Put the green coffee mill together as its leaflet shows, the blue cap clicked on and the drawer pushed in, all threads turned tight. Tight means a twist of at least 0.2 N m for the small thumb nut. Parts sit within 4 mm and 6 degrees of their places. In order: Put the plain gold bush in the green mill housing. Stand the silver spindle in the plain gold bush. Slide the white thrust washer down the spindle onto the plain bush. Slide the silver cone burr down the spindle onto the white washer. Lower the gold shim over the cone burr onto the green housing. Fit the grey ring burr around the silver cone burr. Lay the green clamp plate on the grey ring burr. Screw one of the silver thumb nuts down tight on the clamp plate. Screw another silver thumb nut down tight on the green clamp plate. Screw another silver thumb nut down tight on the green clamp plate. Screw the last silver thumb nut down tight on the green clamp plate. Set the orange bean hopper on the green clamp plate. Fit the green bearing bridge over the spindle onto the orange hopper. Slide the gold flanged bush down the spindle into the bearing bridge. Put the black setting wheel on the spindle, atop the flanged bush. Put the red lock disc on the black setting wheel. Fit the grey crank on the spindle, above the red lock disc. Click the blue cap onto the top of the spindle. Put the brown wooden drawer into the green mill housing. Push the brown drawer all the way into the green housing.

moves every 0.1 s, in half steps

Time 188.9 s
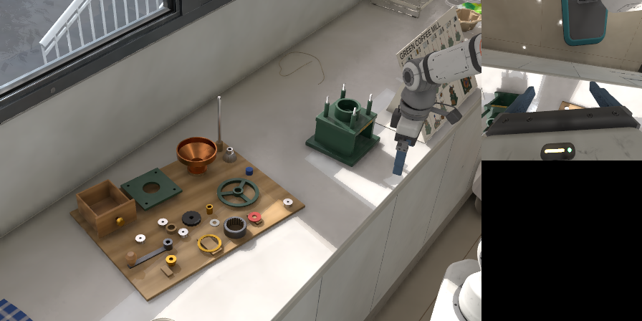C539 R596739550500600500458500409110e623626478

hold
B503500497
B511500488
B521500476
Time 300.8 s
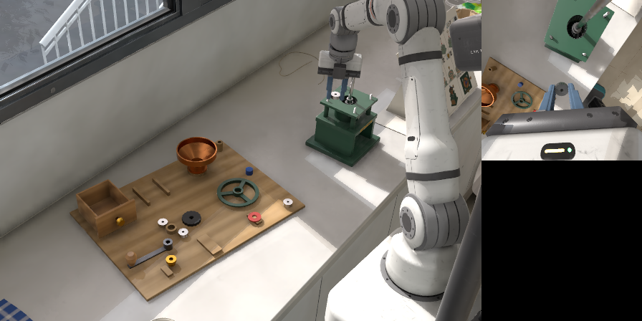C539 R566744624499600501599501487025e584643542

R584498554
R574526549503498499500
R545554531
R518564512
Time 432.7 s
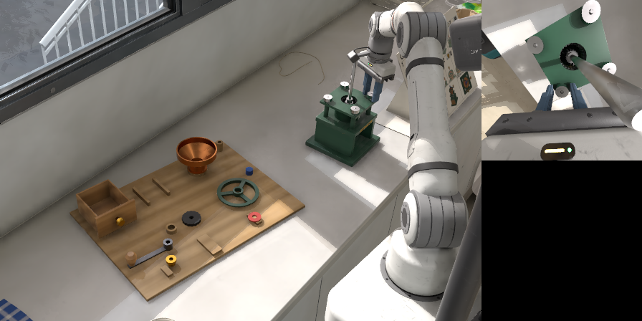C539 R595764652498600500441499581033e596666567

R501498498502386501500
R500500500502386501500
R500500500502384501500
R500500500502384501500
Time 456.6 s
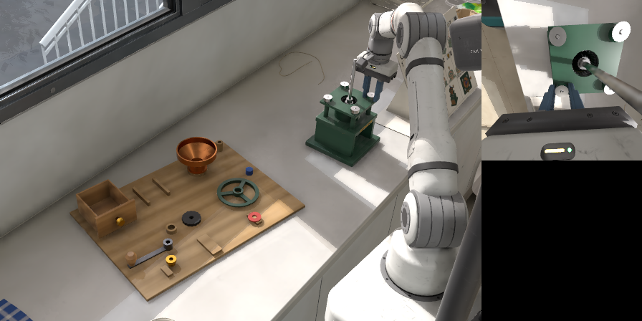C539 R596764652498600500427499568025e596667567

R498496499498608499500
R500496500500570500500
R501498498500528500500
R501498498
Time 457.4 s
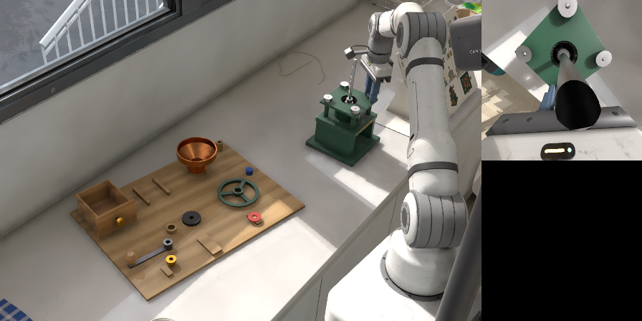C539 R595764652498600500480500598025e596667567

R501498498498590499500
R502498496498594499500
R502498496498594499500
R500498496498588499500
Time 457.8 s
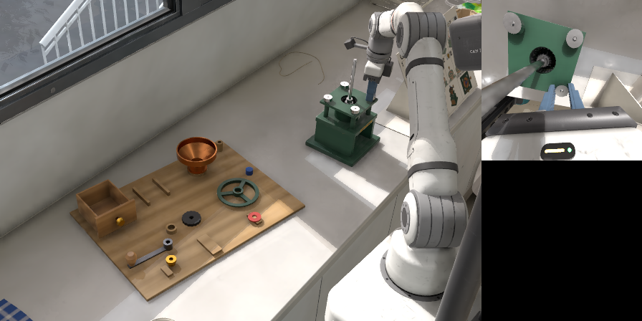C539 R596764652498600500543500590025e596666567

R498500495497556501500
R497500496497524501500
hold
hold
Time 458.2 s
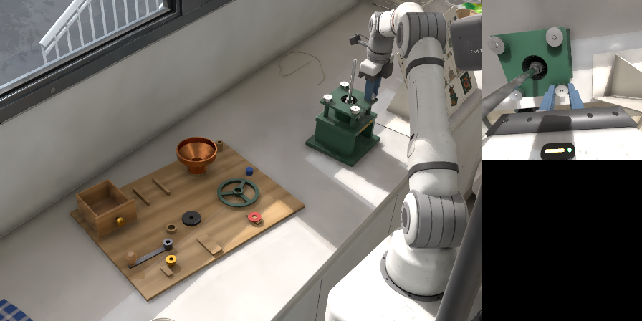C539 R596764652498600500564501577025e596667567

R500500500500500500500
hold
hold
hold
R500500500500500500510
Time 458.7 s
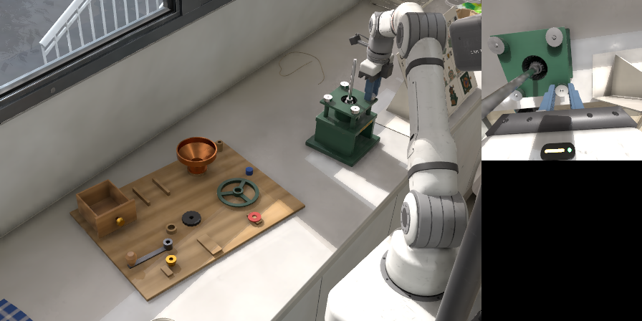C539 R596764652498600500564501576025e596667567

hold
hold
hold
R501498498
R499490497
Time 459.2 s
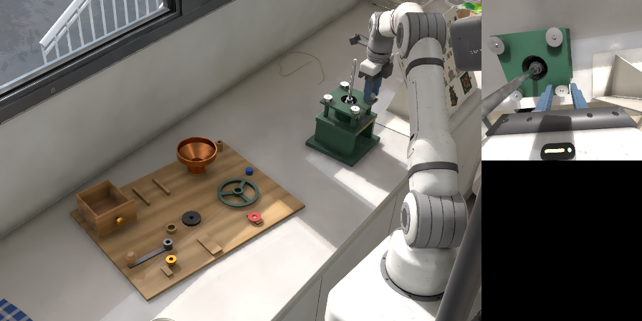C539 R596764652498600500564501576035e596667567

R497476496
R496452495
R495430493500498500486
R479428471500496500500
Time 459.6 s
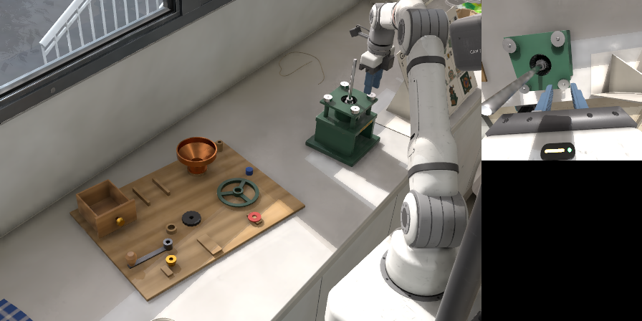C539 R595755651498600500564501577035e596663564

R459440442500492500500
R439458424501490498500
R427472420501488498500
R417490431500488500500
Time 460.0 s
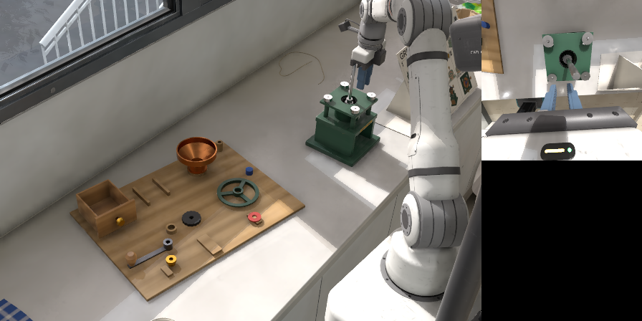C539 R583745637499600501559500581021e591649551

R406504443498488499500
R399514455498488499500
R396520465500488500500
R394522468499488502500
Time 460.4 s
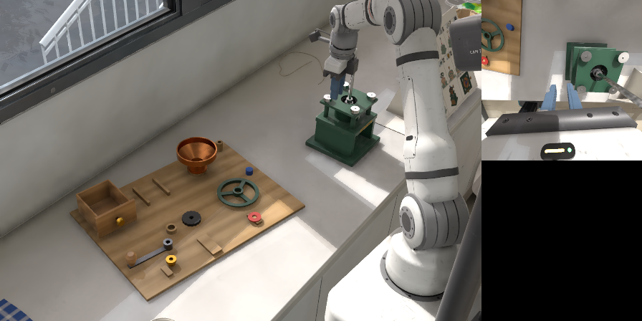C539 R563747627500600501551499586021e582646546

R393524470499488502500
R393524470500488500500
R395524471500488500500
R395522471500488500500
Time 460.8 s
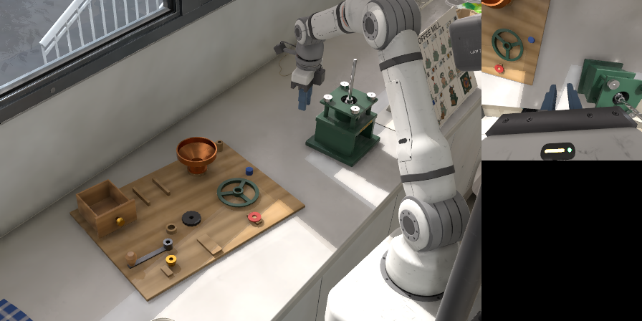C539 R540752621500600501544499590021e571648545

R395522471499488502500
R393522470499488502500
R394522468500488500500
R394524468500488500500
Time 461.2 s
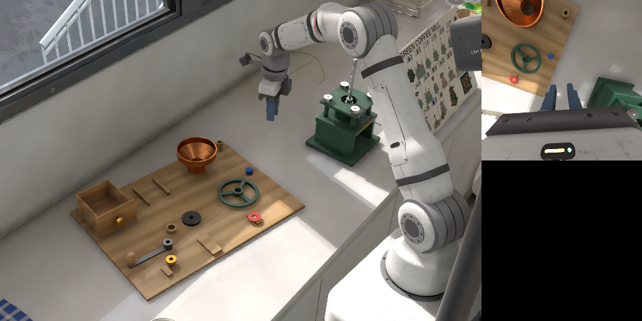C539 R518757615500600500536500593021e560653545

R393524470500488500500
R395522471499488502500
R395522471499488502500
R395522471500488500500
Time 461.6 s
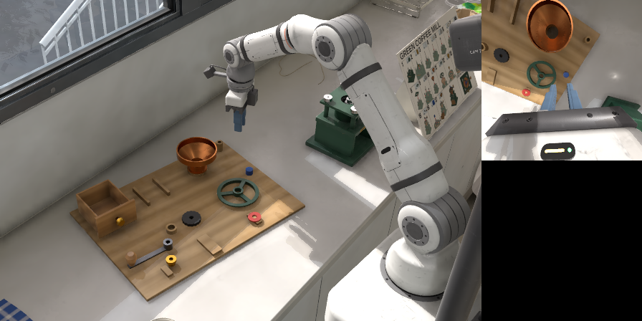C539 R496762608500600500527500596021e548660544

R393524470500488500500
R398534470500488500500
R406546472501488503500
R425556476
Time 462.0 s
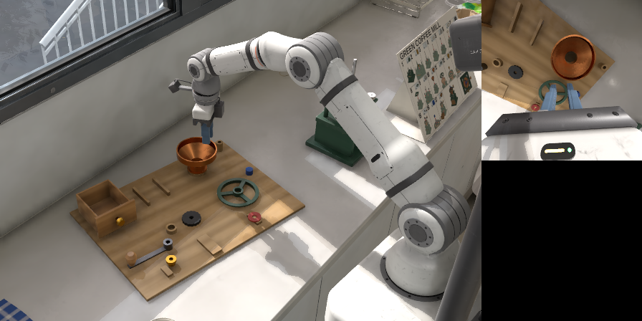C539 R474769602501600500519500598021e535671544

R444562481
R465552488500500500500
R480536494
R491520495
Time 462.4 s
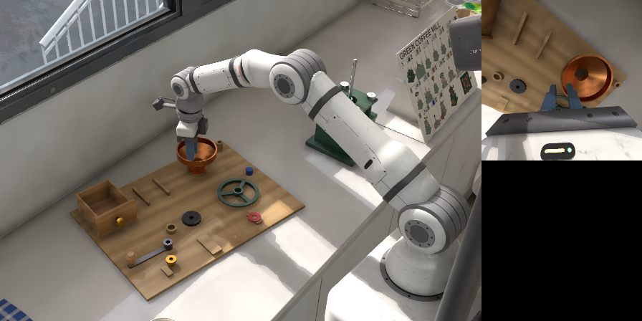C539 R466780599501600500518500598021e529680544

R497510496
R500504500
hold
R500500500
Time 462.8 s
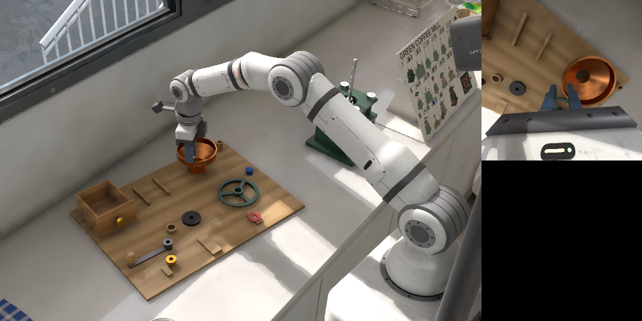C539 R465782599500600500518500598021e528681544

hold
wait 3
R504510502
R505522503
R506528501
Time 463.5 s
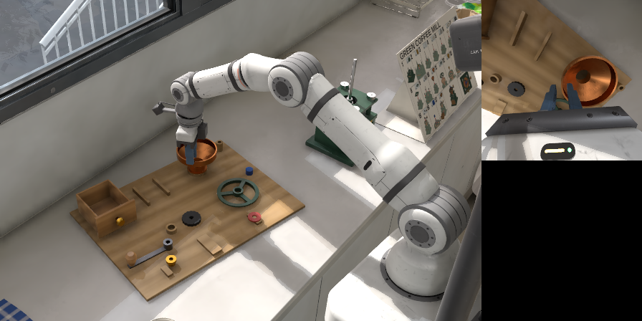C539 R466784599500600500518500598021e528682545

R503524499
R500516500
R500510500
R500504500
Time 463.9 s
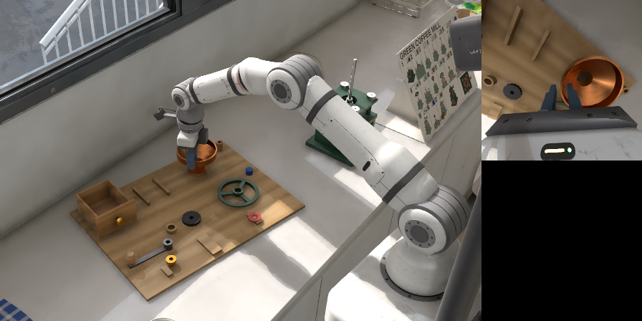C539 R466788600500600500518500598021e527684546

hold
R500498500500500500479
hold
hold
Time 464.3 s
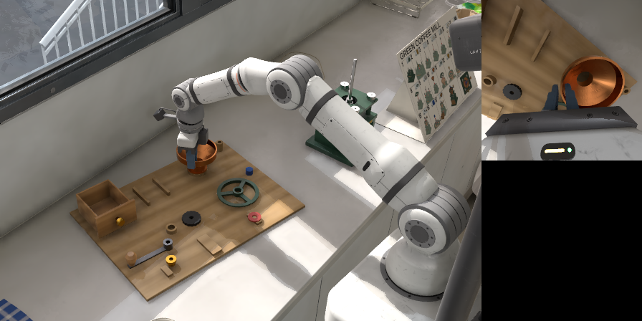C539 R466788599500600500518500598008e527684546

hold
hold
hold
R500486500
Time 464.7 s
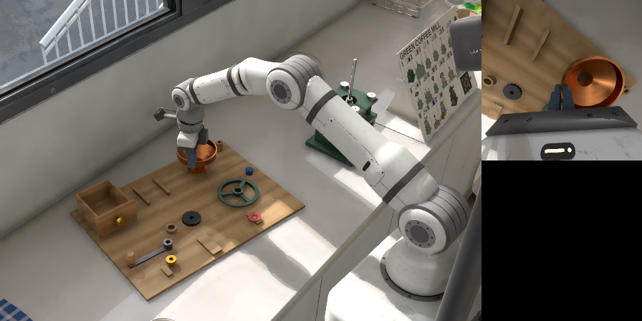C539 R466788599500600500518500598004e527684546

R502470501
R510444503
R521424507
R544412515
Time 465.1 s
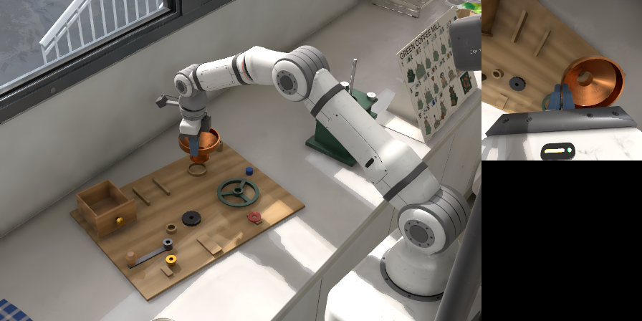C539 R469776601500600500518500598003e530678544

R567416522
R583422526
R585424527
R585426527
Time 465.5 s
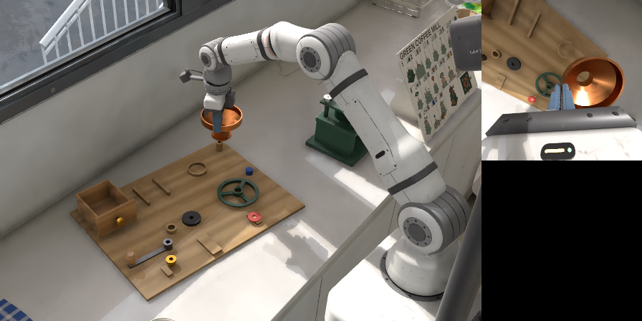C539 R486760606500600500518500598003e542664543

R584426529
R587426528
R587424528
R585424527
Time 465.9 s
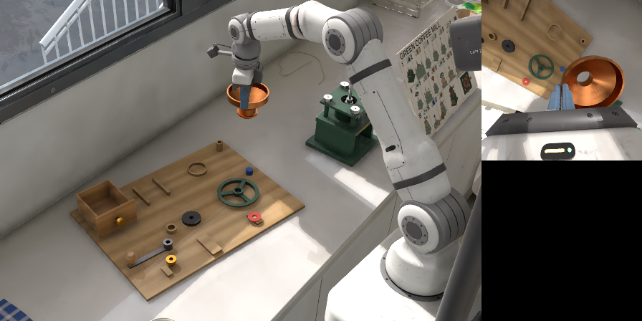C539 R504744612500600500518500598003e554654542

R584426529
R584426529
R584426529
R585424527
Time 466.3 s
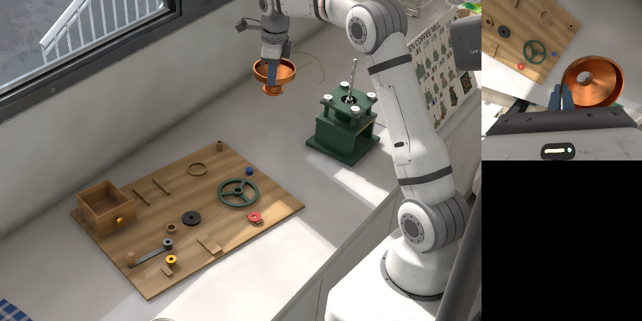C539 R522729618500600500518500598003e564647540

R585426527
R587428528
R589430529
R592440531
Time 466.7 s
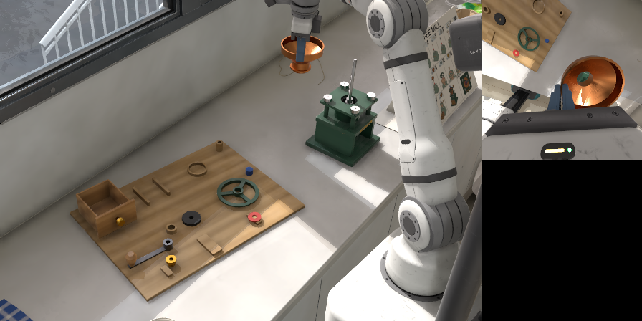C539 R540714624500600500517500598003e574643539

R597450534
R604470535
R606484534
R608498535
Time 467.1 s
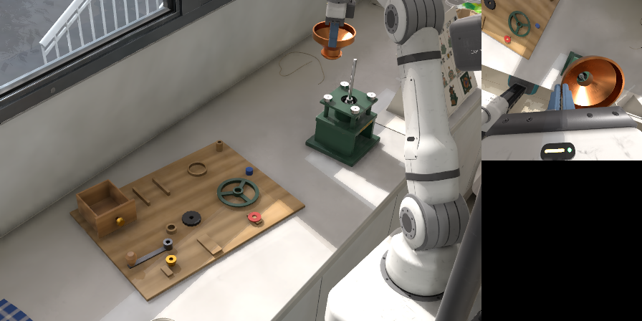C539 R562709631500600500517500598003e582642541

R604506535
R579522526
R551538516
R522558505
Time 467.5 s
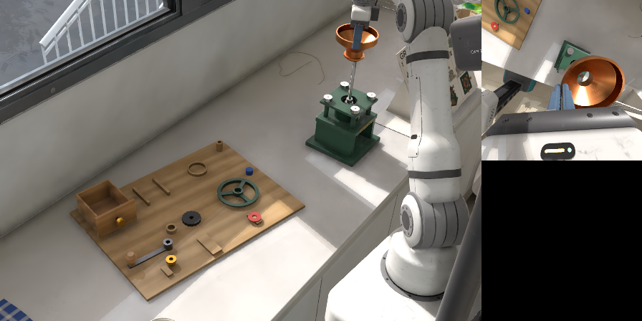C539 R577715636500600500517500598003e588644544

R508578502
R500596500
R498604499
R499596497
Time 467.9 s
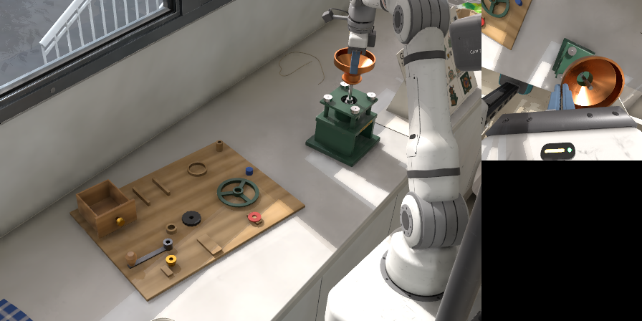C539 R577735636500600500517500598003e588647548

R501578498
R501552498
R501532498
R500514500
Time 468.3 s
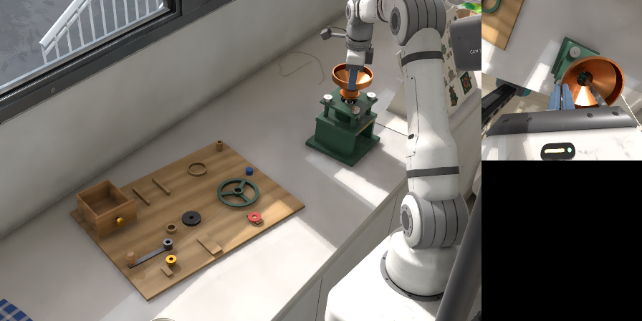C539 R577746636500600500518500598003e588650551

R500506500
hold
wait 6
R500500500
R500506500
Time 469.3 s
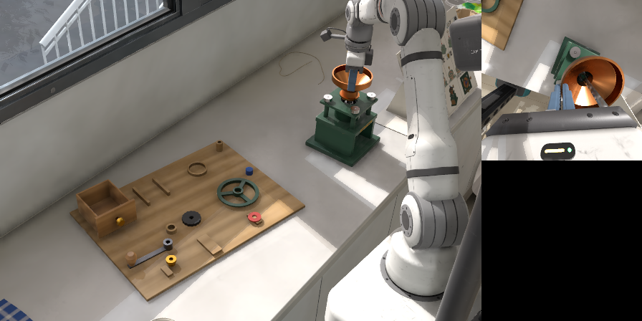C539 R577746636500600500518500598003e588650552

R500510500
R500510500
R500510500
R500510500
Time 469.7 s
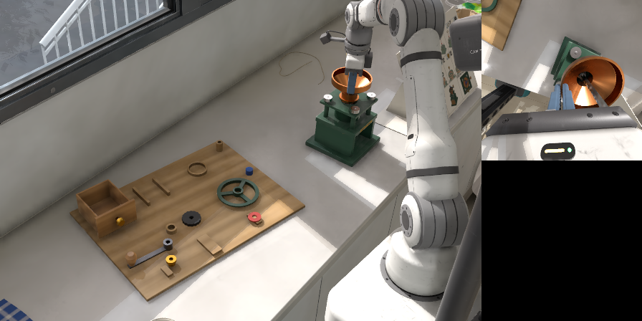C539 R577749636500600500518500598003e588651552

R500510500
R499510497
R499508497
R498504499
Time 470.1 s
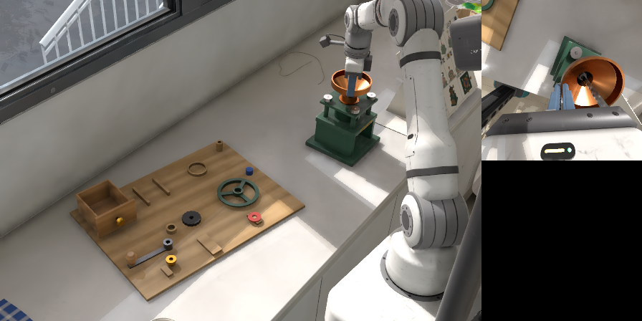C539 R577751636501600501518499598003e587651553

R498504499
R500498500500500500500
hold
hold
hold
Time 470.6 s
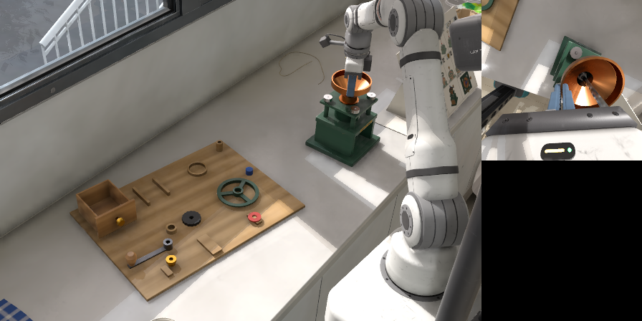C539 R577751636501600501518499598003e587651553

hold
hold
R500498500500500500511
R498500499499500502500
hold
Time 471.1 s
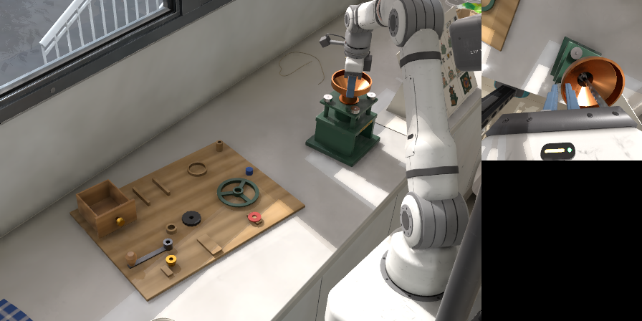C539 R577751636500600500518500598014e587651553

hold
hold
R500492500
R500480500
R500454500
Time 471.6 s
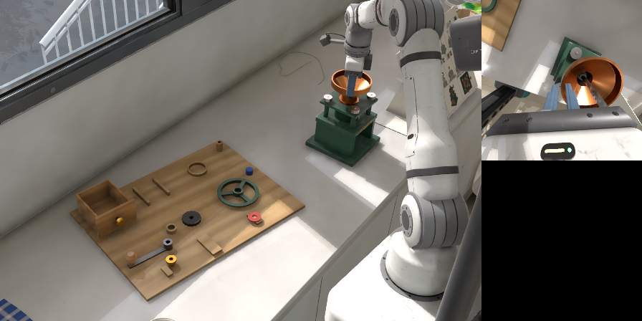C539 R577749636500600500518500598014e588651552

R501428498
R494414494500496500500
R483416489500490500540
R460452477499476502540
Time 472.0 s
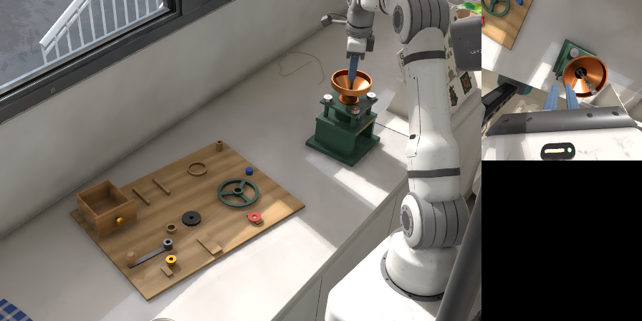C539 R575733635500600500514500599014e588646547

R437506464498456504540
R422544456498442504540
R415558450500438504540
R415560448500438504540
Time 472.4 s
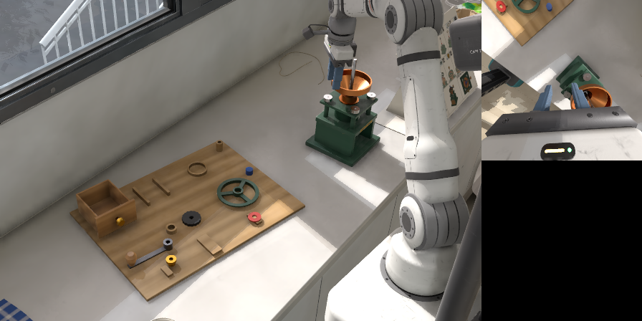C539 R560739627498600499477500597043e582644543

R415560448497440505540
R414560449497440505534
R414560449497440505500
R416558446496440503500
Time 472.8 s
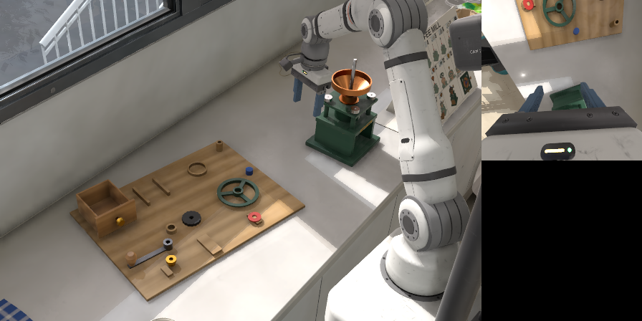C539 R542752616495600496438500578079e574646543

R415558448496440503500
R415560448495440504500
R415558448495440504500
R417558447496440503500
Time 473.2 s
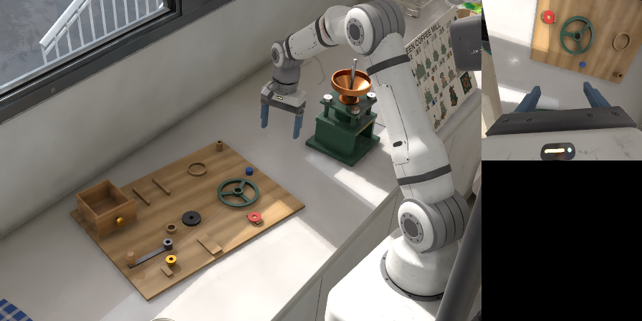C539 R524764605496600492410500544086e563650544

R416560448496440503500
R420558450495438502500
R427554454495438502500
R436552459495446502500
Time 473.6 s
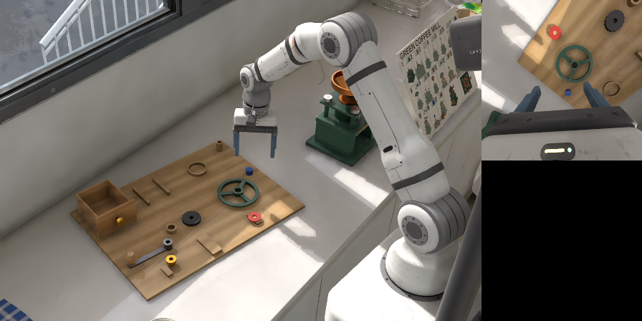C539 R507776594500599488400500500086e551658544

R444556465497458501500
R452562472498474499500
R457568475
R467562480
